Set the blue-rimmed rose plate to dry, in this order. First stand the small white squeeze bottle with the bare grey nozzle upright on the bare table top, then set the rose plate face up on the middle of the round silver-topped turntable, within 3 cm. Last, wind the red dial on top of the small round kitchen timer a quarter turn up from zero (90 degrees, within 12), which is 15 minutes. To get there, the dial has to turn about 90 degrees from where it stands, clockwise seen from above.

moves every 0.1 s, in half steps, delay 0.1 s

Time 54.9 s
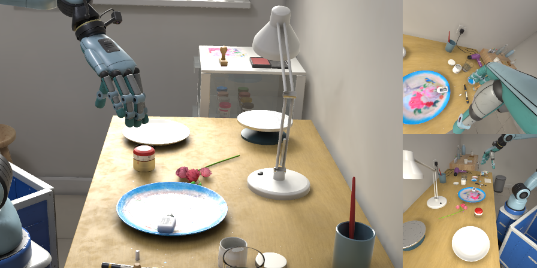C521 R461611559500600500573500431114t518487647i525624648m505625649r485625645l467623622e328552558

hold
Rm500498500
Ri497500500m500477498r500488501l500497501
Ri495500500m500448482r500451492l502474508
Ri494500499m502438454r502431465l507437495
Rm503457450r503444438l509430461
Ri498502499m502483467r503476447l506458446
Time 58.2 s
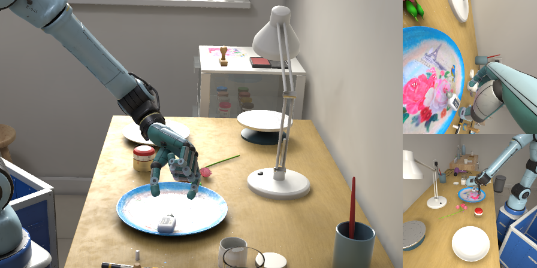C521 R490664567492568427599500489039t518517648i518595649m507552588r488548579l475547571e393547574

R489550460t501511499i501489499m500500498r500500498l500500498
R491550461500502500500t500500499i500499500m500501500r499500500l501500500
R493542466500502500500t500509499i500491499m500500499r500500499l500500499
R495534471t499496500i499504500m500500501r500500501l500500501
R497526480
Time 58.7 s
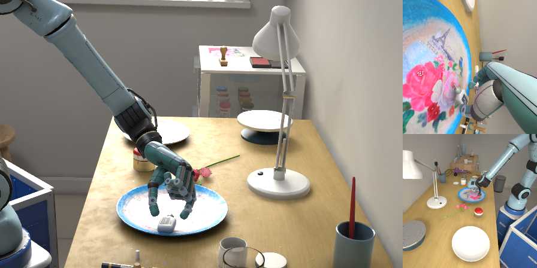C521 R488673560491568427599500488028t518524647i518587649m507552588r488548578l475547570e396549575

R496518486
hold
hold
R501500498
hold
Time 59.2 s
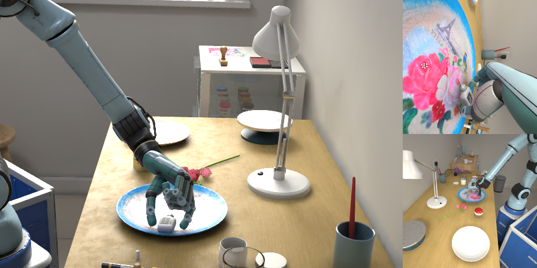C521 R488677557491568427599500488033t517521648i518591649m507552588r488548578l474547571e398550575

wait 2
Rt500504500i500497500
Rt500505500i500496500
Rt500505500i500496500
Rt500504500i500496500
Ri500496500
Rt500503500i500496500
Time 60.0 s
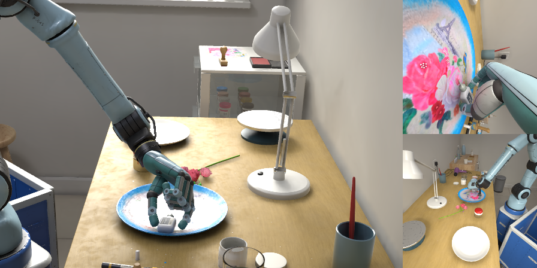C521 R488677556491568427599500488025t518526648i518587649m507552588r488548578l474547571e398550575

Rt500503500i500496500
Rt500503500i499496500
Rt500503500i499496500
Rt500499500i500501500
Rt501503499i501497499m500500499r500500499l500500499
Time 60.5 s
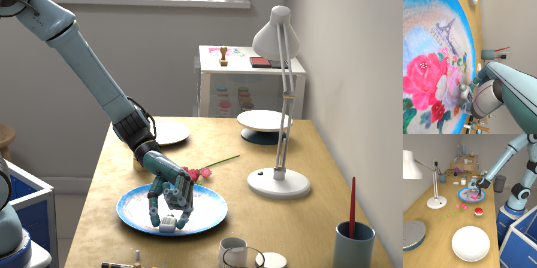C521 R488677557491568427599500488020t518529648i518582649m507552588r488548578l474547571e398550575

Rt501506499i501494499m500500496r500500496l501500497
hold
Rm500500496r500500496l501501497
Rt500506499i500494499m500500496r500500497l501501497
Rm500500496r500500497l500501497
Rm500500496r500501497l500500497
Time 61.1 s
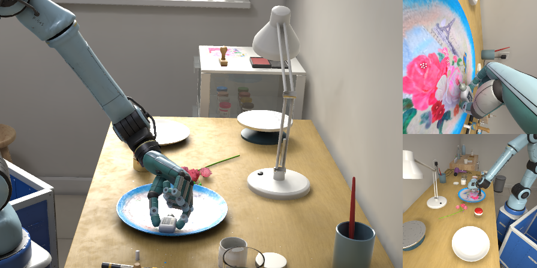C521 R488677557491568427599500488019t518530648i518581649m507552582r488548573l475547566e398550575

hold
Rm500501497r500501498l500501498
R500494500
R500486500502500501500i501494499r500501498
R501470503504504506500
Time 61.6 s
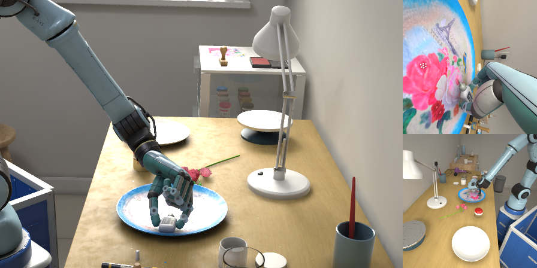C521 R488676557491568427599500488019t518530648i518581649m508553577r488549569l474549563e398550575

R503458503507508511500
R504446506516514521500
R504442508525520530500
R504444514537526541500
R503452522550528545500
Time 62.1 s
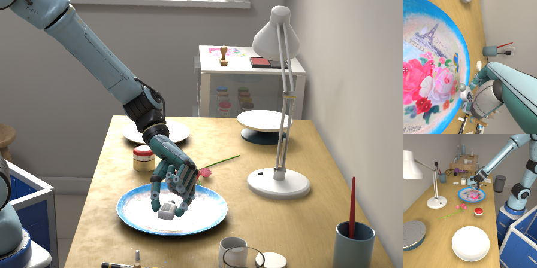C521 R487667558476573436597514480019t518530648i518581649m508553577r489549568l474549562e394547572

R504460536561528545500
R509464546569526539500
R518470557577522529500
R530476564583520519500
R546480567583520504500
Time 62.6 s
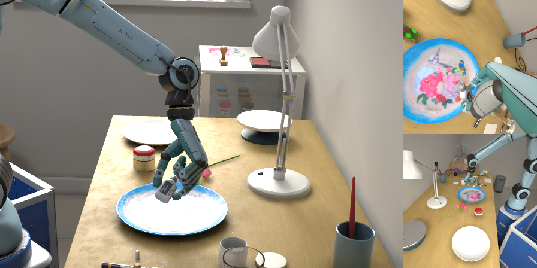C521 R487660568446581479584551479019t518530648i518581649m508553577r489549568l474549562e398543570

R561486566583520493500
R579490560579522479500
R593496550576524470500
R601502534569528461500
R603506520561532454500
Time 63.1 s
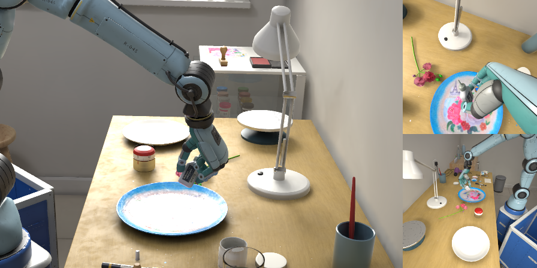C521 R502658584454582534587550497019t518530648i518581649m508553577r489549568l474549562e405544566

R603512503550536448500
R601518489542540447500e514534484
R593526478533544448500e504550489
R581534474527546452500e494570494
R569544473519544458500e490578499
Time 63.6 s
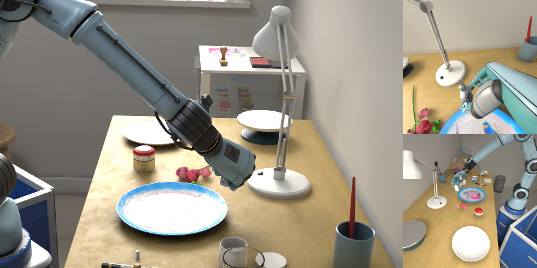C521 R525660586495574567597519486019t518530648i518581649m508553577r489549568l474549562e410550562

R555552477515540465500
R540556482509530474500
R525554490506522483500
R512544496
R504532499
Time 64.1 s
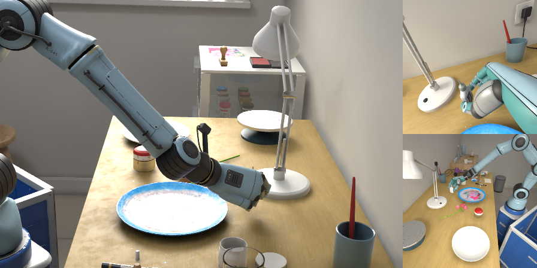C521 R537670582525566571594501466019t518530648i518581649m508553577r489549568l474549562e410565562

hold
R500508500
hold
hold
R500506500
R500510500
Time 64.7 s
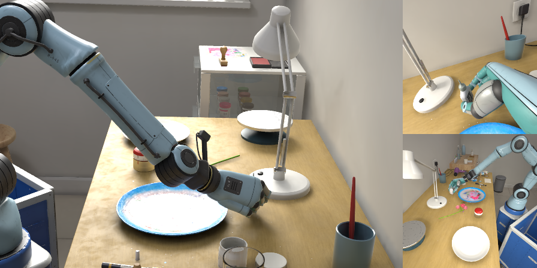C521 R537673582527565571593500464019t518530648i518581649m508553577r489549568l474549562e411568562

R500512500
R500512500
R500510500
R500508500
hold
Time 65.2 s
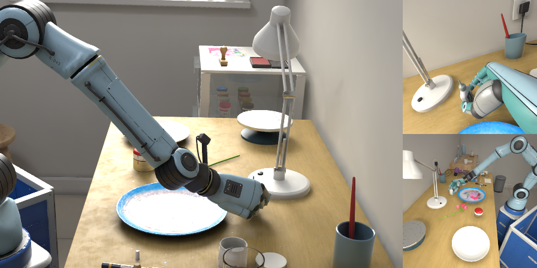C521 R537675582527565571593500464019t518530648i518581649m508553577r489549568l474549562e412569562

hold
hold
R498504499t499503499i500497499
Rt499500500i500499500
R500506500t500499500i500501500
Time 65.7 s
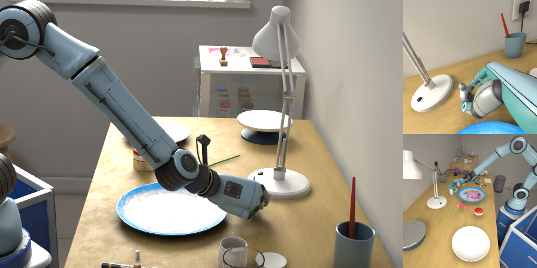C521 R537675582527565571593500464019t518530648i518581649m508553577r489549568l474549562e412569562

Rt500499500
R499504502t500499500i500501500
R500502500t500498500i500501500
R498498495t500495500i500505500m500500501r500500501
R495490490t500492500i500508500m500499506r500498503l500500503
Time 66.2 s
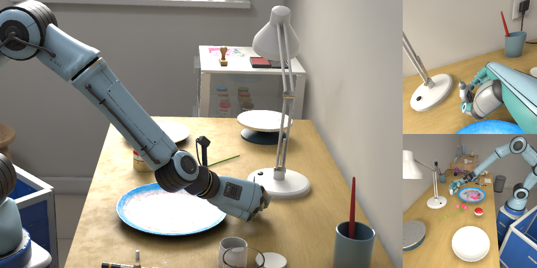C521 R537676582527565571593500464022t518528648i518583649m508553577r489549568l474549562e412570562

R492478480t500490500i500510500m500499508r500497504l500500504
R489466473m500500507r500499506l500499504
R485454465m500500505r500500505
R484444460m500500503r500501504l500500502
R485434459m500500502r500500502l500500502
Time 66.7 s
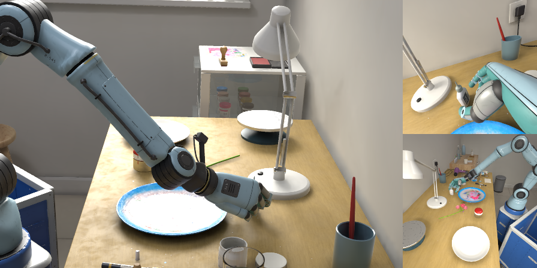C521 R535672578527565571593500464038t518518648i518594649m508552586r489547575l474548567e409567561

R486432461r500500502
R488442468m500500501
R491458478l501499502
R494478487
R498490495
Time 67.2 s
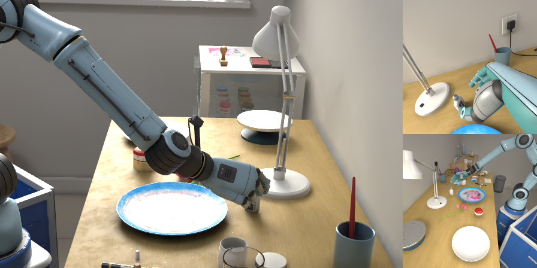C521 R533659570527565571593500464039t518517648i518594649m507552588r489547578l474547570e403560560

hold
R500498500
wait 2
Rt500499501i500502501m500500501
Rt500493501i501509501m499501513r500499505l500499501
Rt500483501i504519501m498512537r499502528l502496515
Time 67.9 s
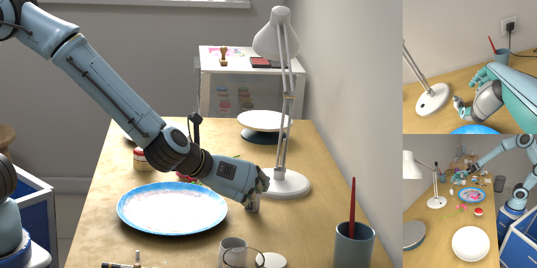C521 R532658569527565571593500464041t518516648i518596650m507552590r489547579l475547571e402560560

Rt500478500i506520500m497545554r495531559l499510545
Rt500481499i506518498m498568542r495566557l492549555
Rt500488498i503510498m500556519r497566531l489573533
Rr501544505l494557505
Rt500497499m500509499r502519498l499529492
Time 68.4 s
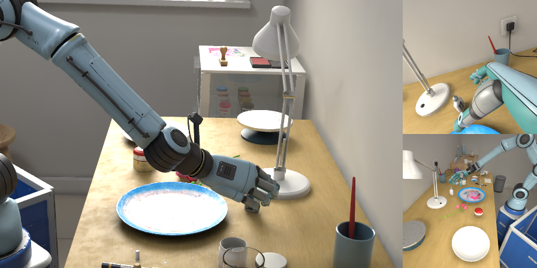C521 R532658569527565571593500464114t518489648i525623649m505620650r484612646l466605630e403560560

Rr501509499l501511495
R497494501499498497500t500506501i500494501m500497500r500496499l501493503
R492486504499494497500t500510501i500491501m500493500r500490500l500492504
R481470506496486494500t500511501i500489501m500490500r500489500l500492503
R469454510491474490500t500510500i500490500m500490500r500490500l500495502
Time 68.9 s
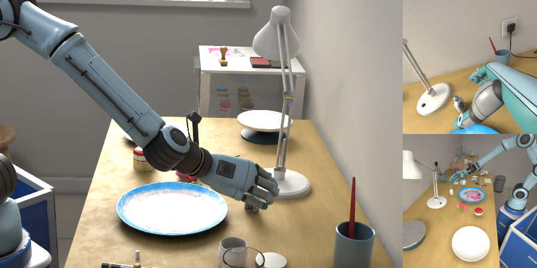C521 R532657570527565571594499466104t518496648i525616649m505619649r485616645l467612628e402560561

R456442516486458485500t500510500i500490500m500490500r500490500l500493502
R444438520481444481500t500511500i500490500m500489500r500490500l500491502
R434442523478432477500t500511500i500490500m500489500r500490500l500490500
R427448525475426474500t500510500i500490500m500489500r500490500l500496500
R424460528475424474500t500508500i500496500m500490500r500495500l500497500
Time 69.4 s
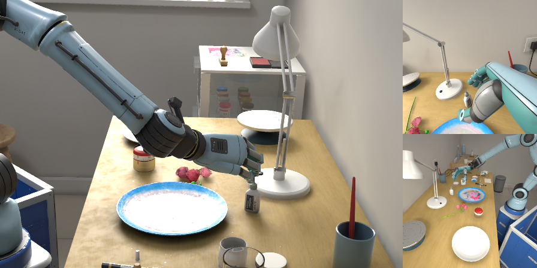C521 R521645573511572569599484501070t518513648i525599650m505601649r485599645l467598630e396557561

R422468530476424472500t500502500i500496500m500495500r500495500l500497500
R422476530477422475500t500502500i500496500m500496500
R421482531477422475500i500498500m500499500
R420490533477422475500t500506499i500497499m500497499
R418496533475422474500t500501500i500499500m500499500
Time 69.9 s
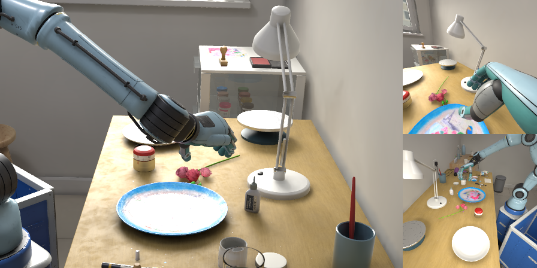C521 R503640579492583555578471555057t518518648i525593650m505593649r485593645l467595630e395556561

R418504533475422474500
R417510532475422474500
R416518534477422475500
R416526534477424475500
R418536534475424474500
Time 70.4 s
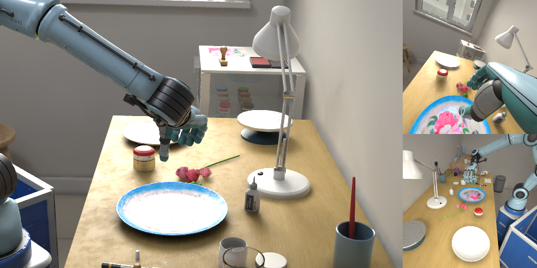C521 R486642585485594531531474592055t518519648i525592650m505592649r485593645l467595630e392556563

R418548534475424474500
R418562533475424474500
R421578531476428477500
R429588528480436480500
R441594522484448484500
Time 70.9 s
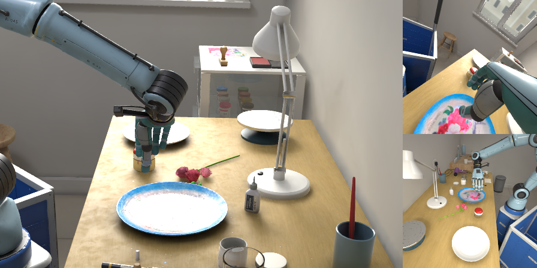C521 R469654590494600508475491596055t518519648i525592650m505592649r485593645l467595630e386556566

R456590516489464488500
R471576511494478492500
R483558505
R492538504498496499500
R497522501
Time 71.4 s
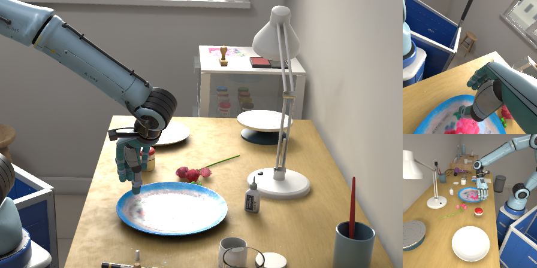C521 R462671593500600500455500589055t518519648i525592650m505592649r485593645l467595630e385559567

hold
hold
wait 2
R500508500
R500516500
R497518501
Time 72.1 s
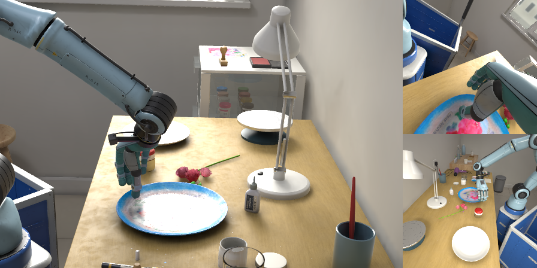C521 R461673593500600500455500589055t518519648i525592650m505592649r485593645l467595630e386559567

R497512501
R500508500
hold
R500504500
R500504500
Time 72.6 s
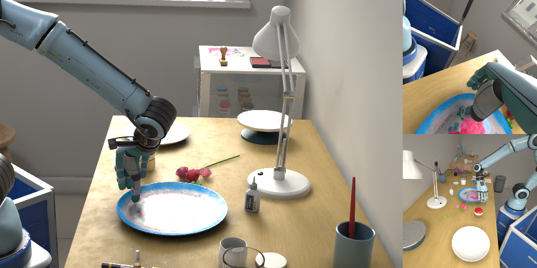C521 R461676593500600500455500589055t518519648i525592650m505592649r485593645l467595630e388560567

R500504500
R500504500
R497504501
R492504504
R483504507
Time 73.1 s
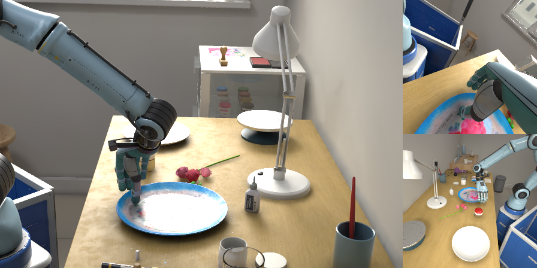C521 R461677593500600500455500589055t518519648i525592650m505592649r485593645l467595630e388560567

R471506511t500501500
R457506514
R442506520t503505500
R430504524t505508500
R423506526t508511500
